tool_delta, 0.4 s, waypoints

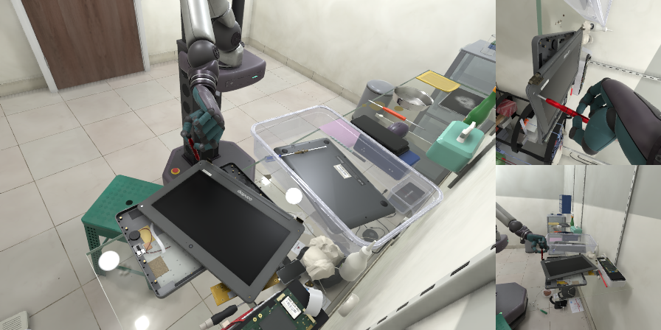R -80 407 458, -49 51 -70, 82 1 -57, 0, tips 18 36 107, 19 55 108, 6 45 63, -10 43 56, -22 42 51. Camera 503, 8 70 71, 99 -12 0

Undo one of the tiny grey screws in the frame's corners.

R500500500t500505498i501493495r501500501l500500501
